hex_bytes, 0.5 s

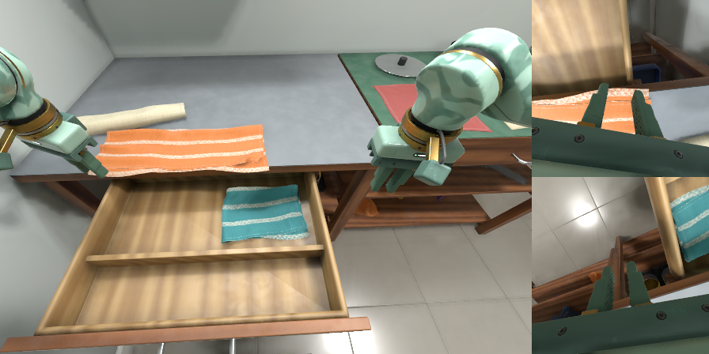R 227 327 236, 0 100 0, -99 0 13, 18. L -368 340 288, 0 100 8, -95 -3 31, 32. Base. Head -3 52. Camera 1158, 0 79 62, 100 0 0

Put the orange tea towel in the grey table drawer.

800800800800800800D5265C6CA76F80A86E6C92A9800800800800800
